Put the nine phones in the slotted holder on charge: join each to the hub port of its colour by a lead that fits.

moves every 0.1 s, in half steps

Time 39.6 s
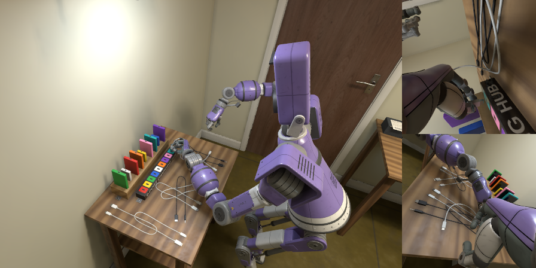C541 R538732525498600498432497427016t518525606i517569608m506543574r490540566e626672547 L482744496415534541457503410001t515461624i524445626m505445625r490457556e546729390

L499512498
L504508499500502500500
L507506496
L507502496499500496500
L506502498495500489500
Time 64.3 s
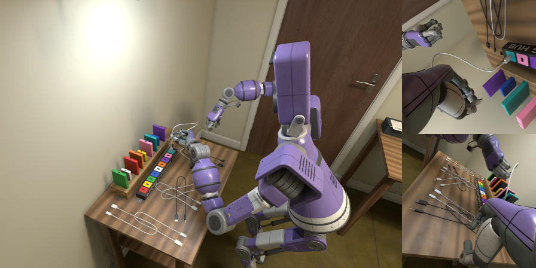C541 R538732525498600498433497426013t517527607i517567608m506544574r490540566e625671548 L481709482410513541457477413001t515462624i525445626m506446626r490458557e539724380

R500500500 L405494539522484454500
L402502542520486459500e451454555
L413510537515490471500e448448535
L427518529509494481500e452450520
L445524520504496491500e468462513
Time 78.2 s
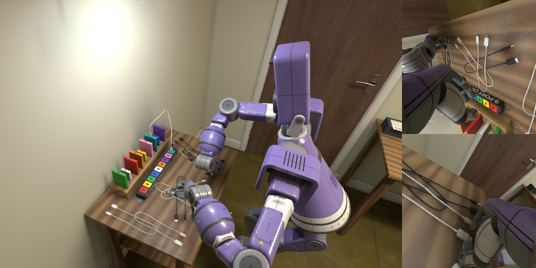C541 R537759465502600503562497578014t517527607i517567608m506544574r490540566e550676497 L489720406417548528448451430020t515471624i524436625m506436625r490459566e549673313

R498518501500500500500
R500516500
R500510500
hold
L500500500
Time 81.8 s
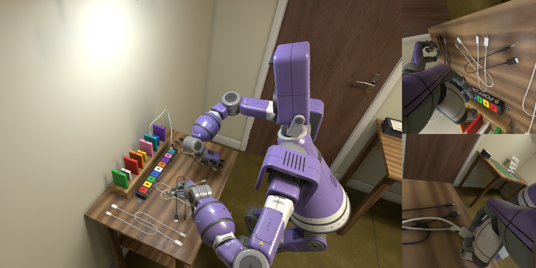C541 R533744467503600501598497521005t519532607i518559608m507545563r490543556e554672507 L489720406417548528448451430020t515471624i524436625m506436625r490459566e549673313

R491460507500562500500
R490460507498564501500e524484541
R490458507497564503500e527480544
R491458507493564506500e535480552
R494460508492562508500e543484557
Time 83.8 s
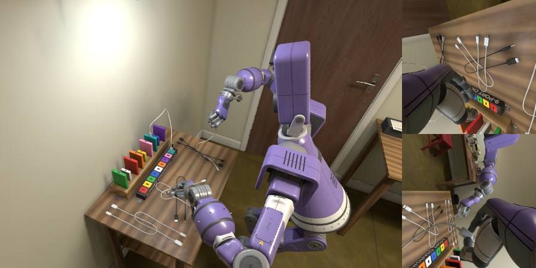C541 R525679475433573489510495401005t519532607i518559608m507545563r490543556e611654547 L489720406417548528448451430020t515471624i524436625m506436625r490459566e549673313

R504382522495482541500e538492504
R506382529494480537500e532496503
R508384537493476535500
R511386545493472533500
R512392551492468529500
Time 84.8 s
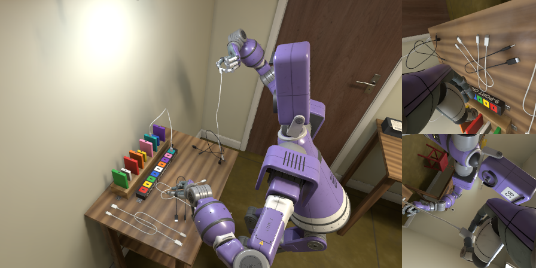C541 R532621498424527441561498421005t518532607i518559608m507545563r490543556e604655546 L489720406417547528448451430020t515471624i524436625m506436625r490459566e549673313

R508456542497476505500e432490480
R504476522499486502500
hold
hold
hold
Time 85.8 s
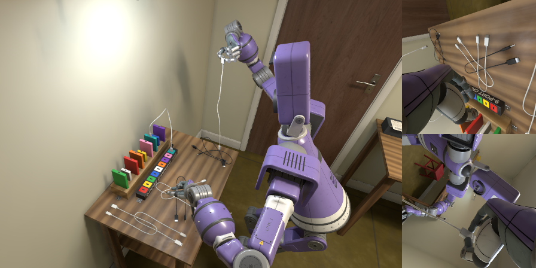C541 R533615503431524432570499429005t518533607i518559608m507545563r490543556e595653543 L489720406417548528448451430020t515471624i524436625m506436625r490459566e549673313

R498500501
hold
hold
hold
hold
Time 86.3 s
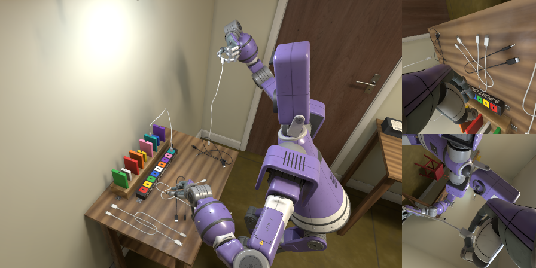C541 R533615503431524432570499429005t518533607i518559608m507545563r490543556e595653543 L489720406417548528448451430020t515471624i524436625m506436625r490459566e549673313

hold
hold
hold
hold
hold
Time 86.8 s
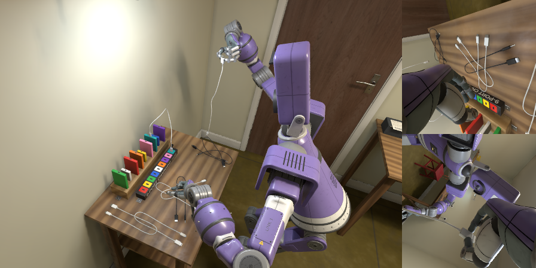C541 R533615503431524432570499429005t518533607i518559608m507545563r490543556e595653543 L489720406417548528448451430020t515471624i524436625m506436625r490459566e549673313

hold
hold
hold
hold
hold
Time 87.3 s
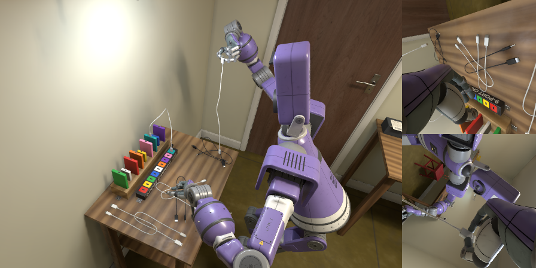C541 R533615503431524432570499429005t518533607i518559608m507545563r490543556e595653543 L489720406417548528448451430020t515471624i524436625m506436625r490459566e549673313

hold
hold
hold
hold
hold
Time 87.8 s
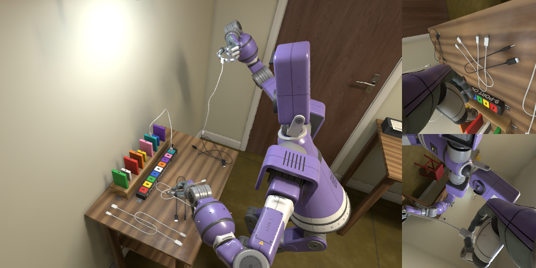C541 R533615503431524432570499429005t518533607i518559608m507545563r490543556e595653543 L489720406417548528448451430020t515471624i524436625m506436625r490459566e549673313

hold
hold
hold
hold
hold
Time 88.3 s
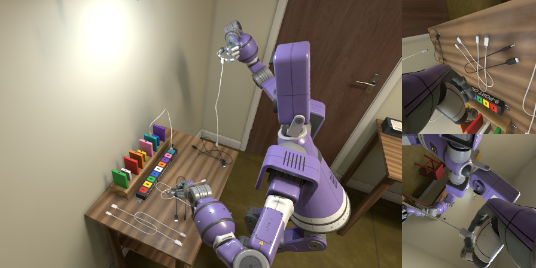C541 R533615503431524432570499429005t518533607i518559608m507545563r490543556e595653543 L489720406417548528448451430020t515471624i524436625m506436625r490459566e549673313

hold
hold
hold
hold
hold
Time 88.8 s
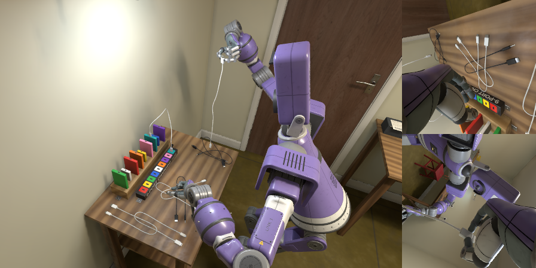C541 R533615503431524432570499429005t518533607i518559608m507545563r490543556e595653543 L489720406417548528448451430020t515471624i524436625m506436625r490459566e549673313

hold
hold
hold
hold
hold
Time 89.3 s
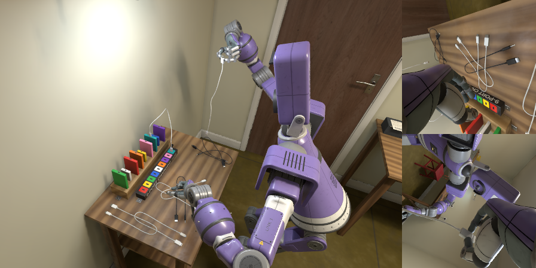C541 R533615503431524432570499429005t518533607i518559608m507545563r490543556e595653543 L489720406417548528448451430020t515471624i524436625m506436625r490459566e549673313

hold
hold
hold
hold
hold
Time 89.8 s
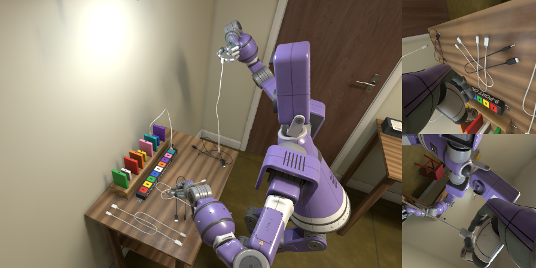C541 R533615503431524432570499429005t518533607i518559608m507545563r490543556e595653543 L489720406417548528448451430020t515471624i524436625m506436625r490459566e549673313

hold
hold
hold
hold
hold
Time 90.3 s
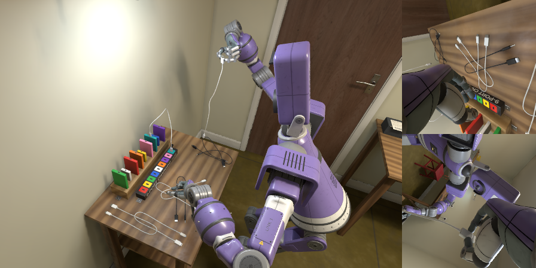C541 R533615503431524432570499429005t518533607i518559608m507545563r490543556e595653543 L489720406417548528448451430020t515471624i524436625m506436625r490459566e549673313

R499520496502500499500e502518501
R498542492501500498500i504484489e501534504
R495562489503500497500e505546505
R494570485505500496500e516544506
R494574477507500494500e521536507
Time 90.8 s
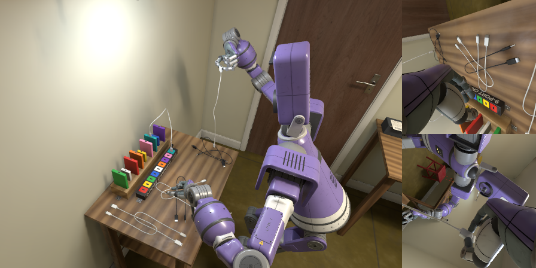C541 R532626501431527432570499429005t518532607i518559608m507545563r490543556e597661544 L489720406417548528448451430020t515471624i524436625m506436625r490459566e549673313

R492578471506500492500e518534505
R490580463508500492500e518532503
R491578461508500492500
R492580458509502489500
R496582455511504487500
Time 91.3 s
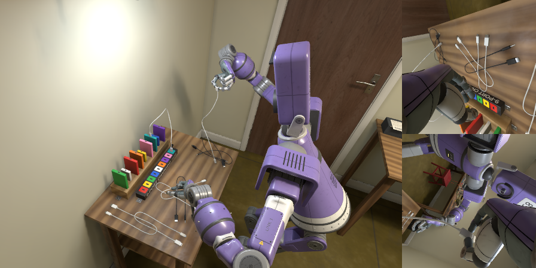C541 R530647492433536435569499428005t518532607i518559608m507545563r490543556e601669545 L489720406417548528448451430020t515471624i524436625m506436625r490459566e549673313

R502582454512506484500e519520503
R507584452512508484500e524516504
R515586450514510482500e528512505
R519584451515514479500e528508505
R523586448514516477500e524504504
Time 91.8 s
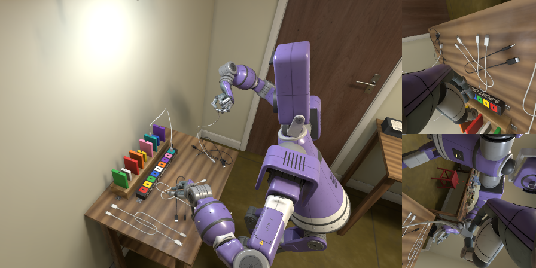C541 R532669480435553446563498422005t518532607i518559608m507545563r490543556e607673546 L489720406417548528448451430020t515471624i524436625m506436625r490459566e549673313

R521588448514518477500
R513588451514522475500
R504588453515528471500 L501500502500502500500
R491586459514534467500 L506506513498506507500
R476580467511538466500 L514510529499512517500
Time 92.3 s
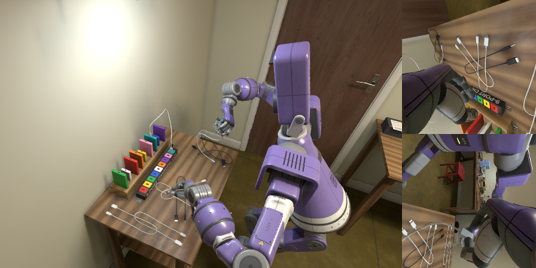C541 R535692468441574468543495410005t518532607i518559608m507545563r490543556e607676545 L489720407416546530448450431020t515471624i524436625m506436625r490459566e549675313

R464570475507540467500 L524516547497520528500
R457566481505542467500e450504485 L528520563496526537500
R454562486505542467500 L533522574495528543500
R449562489509544466500 L535522581495532547500
R443562497513540465500 L537524581493532548500
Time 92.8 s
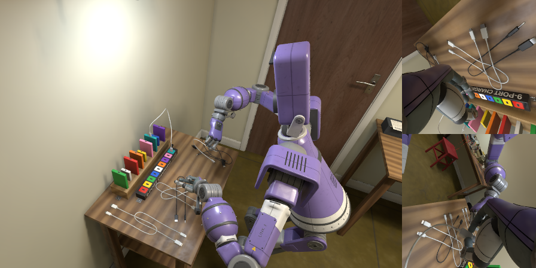C541 R525710464458591492507494400005t518532607i518559608m507545563r490543556e594678541 L496724424414520547453431444020t515471624i524436625m506436625r490459566e550697321

R438560507519534465500 L533524580493532548500
R436558516524524466500 L533524580495532547500
R432554523526518466500 L533524582495534547500
R432550532530512465500 L533524582495534547500e505552548
R434544533530506467500 L530522579495534547500e501544548
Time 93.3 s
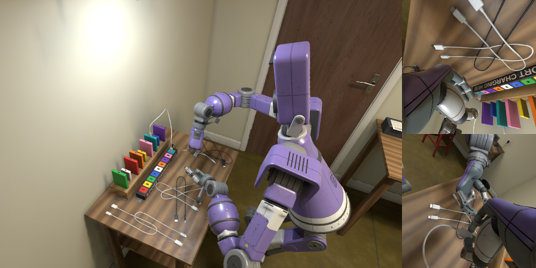C541 R509725470488598518487516402005t518532607i518559608m507545563r490543556e573677529 L505729446429490570473413460020t515471624i524436625m506436625r490459566e552713333

R446538530525504472500 L530522577494532545500
R458530522519502480500 L528518569495528541500
R477516515512500490500 L523514558495524533500
L516512541496518524500
L508506521
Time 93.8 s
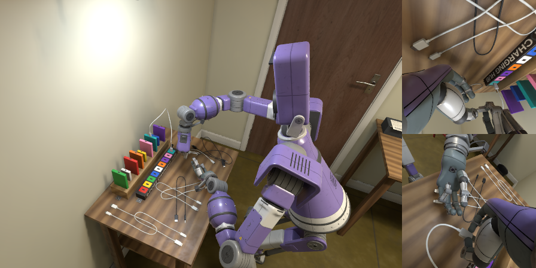C541 R501731475504595532490533406005t518532607i518559608m507545563r490543556e562676518 L512733463453474584495406468020t515471624i524436625m506436625r490459566e550720343

L504502507499504504500
hold
hold
hold
hold
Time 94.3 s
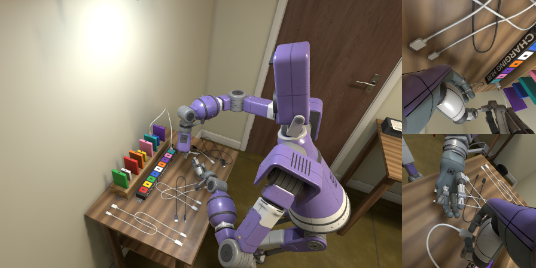C541 R501731475503595532490533406005t518532607i518559608m507545563r490543556e562676518 L513733464455473585496405468020t515471624i524436625m506436625r490459566e549720344

hold
R502500499
hold
hold
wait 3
L490500515505502505500
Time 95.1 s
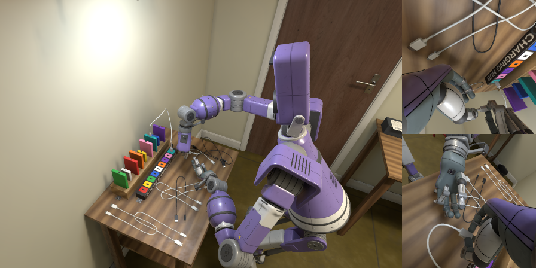C541 R501731475503595532490532406005t518532607i518559608m507545563r490543556e563676519 L513733464455473585496405468020t515471624i524436625m506436625r490459566e549720344

L480498531508502508500
L473496537508502508500
L476492534
L479490529502502501500
L482490524t500497500i500502500m500503500
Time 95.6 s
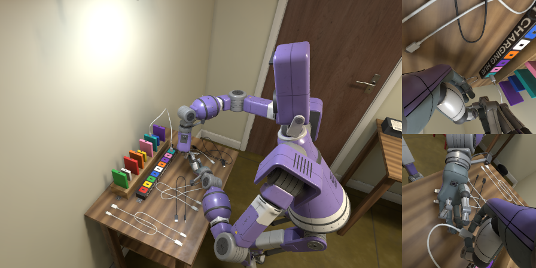C541 R501731475503595532490533406005t518532607i518559608m507545563r490543556e562676519 L507731471458466584500407463020t515471624i524436625m506436625r490459566e545722351

L488494516t500494500i500505500m500505500
L496498507m500505500
Lt500495500i500505500m500505500
Lt500495500i500505500m500505500
Li500505500m500506500
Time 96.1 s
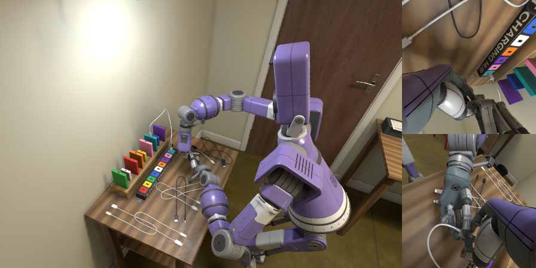C541 R501731475503595532490533406005t518532607i518559608m507545563r490543556e562676519 L506730473458466584500407463007t515464625i524442625m506442626r490459566e543721353

Lt500500499i500505500m500501500
Lt501492498i499503499m500504498
Lt503475490i498510496m499511494r500500498
Lt505462481i496516492m498518490r500500497
Lt506460477i496519490m498520488
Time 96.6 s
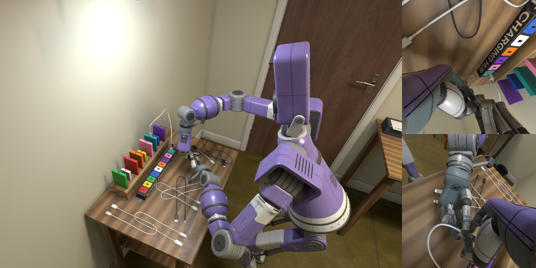C541 R501731475503595532490533406005t518533607i518559608m507545563r490543556e562676519 L505730473458466584500407463002t515462624i523445625m507444626r490459564e543721353

Li496520490m497521488r500500497
Lr500500497
hold
Lr500499497
Rt501512494i503487492
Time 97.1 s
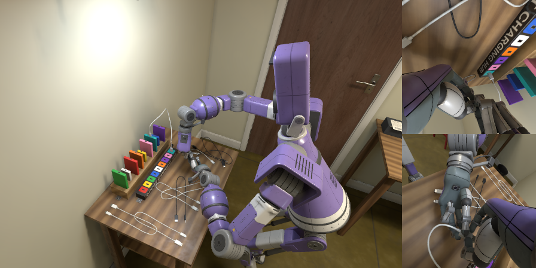C541 R501731475503595532490533406005t518533607i518559608m507545563r490543556e562676519 L506730473458466584500407463001t515461624i524445625m507444626r490459559e543721353

Rt500504498i501495498
Rt500499500i499500500 Lm497521487r500499498
Rt500498500i498502500
Rt500498500i499502500
Rt500497500i500503499
